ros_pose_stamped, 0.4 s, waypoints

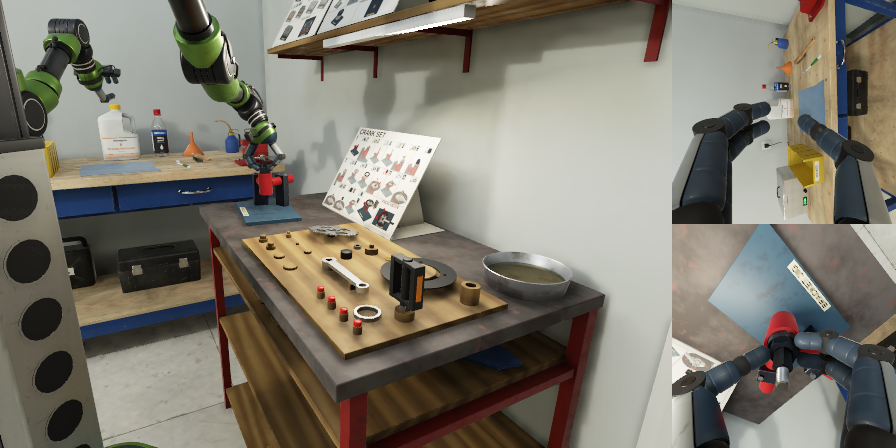R 668 -92 991, 0 1 -100, 3 100 1, 24, tips 0 -22 129, 12 19 131, -12 20 130. L 611 414 1241, 89 33 -30, -29 -10 -95, 30, tips 0 24 145, 12 -23 146, -12 -23 146. Base. Camera -504 -705 1223, 91 29 -30, 31 -95 1
right_pose: {position: {x: 0.6682, y: -0.0918, z: 0.9912}, orientation: {x: 0.017, y: 1.000, z: 0.004, w: 0.002}}
right_gripper: {position: 0.0238}
right_thumb: {thumb_x: 0.0000, thumb_y: -0.0217, thumb_z: 0.1288}
right_index: {index_x: 0.0115, index_y: 0.0187, index_z: 0.1305}
right_middle: {middle_x: -0.0115, middle_y: 0.0198, middle_z: 0.1304}
left_pose: {position: {x: 0.6107, y: 0.4141, z: 1.2407}, orientation: {x: -0.661, y: 0.464, z: -0.337, w: 0.484}}
left_gripper: {position: 0.0297}
left_thumb: {thumb_x: 0.0000, thumb_y: 0.0240, thumb_z: 0.1455}
left_index: {index_x: 0.0115, index_y: -0.0229, index_z: 0.1461}
left_middle: {middle_x: -0.0115, middle_y: -0.0229, middle_z: 0.1461}
base: {forward: 0.0000, left: 0.0000, turn_left: 0.000}

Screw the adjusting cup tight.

right_pose: {position: {x: 0.6680, y: -0.0929, z: 0.9930}, orientation: {x: -0.095, y: 0.995, z: 0.000, w: -0.001}}
right_gripper: {position: 0.0310}
right_thumb: {thumb_x: 0.0000, thumb_y: -0.0257, thumb_z: 0.1287}
right_index: {index_x: 0.0115, index_y: 0.0221, index_z: 0.1305}
right_middle: {middle_x: -0.0115, middle_y: 0.0224, middle_z: 0.1304}
left_pose: {position: {x: 0.6106, y: 0.4139, z: 1.2409}, orientation: {x: -0.660, y: 0.465, z: -0.337, w: 0.484}}
left_gripper: {position: 0.0302}
left_thumb: {thumb_x: 0.0000, thumb_y: 0.0236, thumb_z: 0.1454}
left_index: {index_x: 0.0115, index_y: -0.0232, index_z: 0.1462}
left_middle: {middle_x: -0.0115, middle_y: -0.0232, middle_z: 0.1462}
base: {forward: -0.0001, left: -0.0001, turn_left: 0.000}
